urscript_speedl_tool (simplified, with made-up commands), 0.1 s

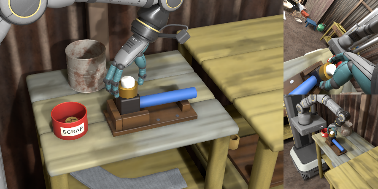R -25 567 810, 0 100 0, -82 0 -57, 57, tips 11 5 104, 20 75 105, 6 75 106. Base. Camera 666, 1 59 81, 100 -1 0

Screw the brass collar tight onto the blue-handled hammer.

speedl(in_tool([0.000, 0.000, 0.000, 0.00, 0.00, 0.00]), a=5)
rq_move(71)
set_thumb([0.000, 0.000, 0.000])
set_index([0.002, -0.023, -0.002])
set_middle([-0.004, -0.026, 0.002])
set_base([0.000, 0.000, 0.00])
